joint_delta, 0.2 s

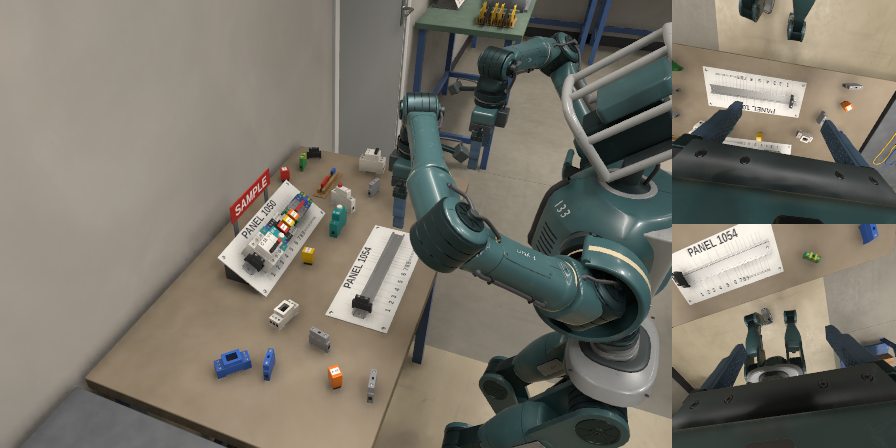R joints 134 42 -95 115 -50 98 -106, 322 -143 309, 0 0 -100, 0 -100 0, 110. L joints 129 33 -99 100 -56 97 -114, 399 119 299, 0 0 -100, 0 100 0, 110. Torso joints 399. Base. Camera 153 966 915, 35 -72 -61, -90 -44 1

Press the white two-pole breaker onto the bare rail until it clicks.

R502500501502502500502500 L502501501503501500502500 B549497523
